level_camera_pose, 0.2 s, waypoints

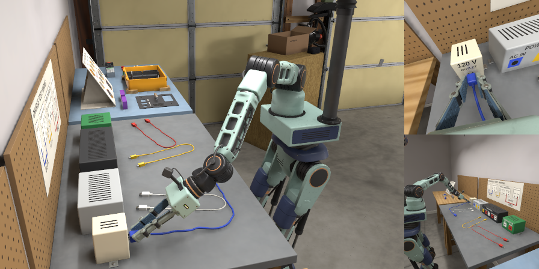R -172 672 856, -78 59 -21, -27 -1 96, 25. Base. Camera 1590, 0 40 91, 100 0 0
R457668464422559479473499596025 B500500500

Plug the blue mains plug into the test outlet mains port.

R454668463422559478473500596000 B501500500
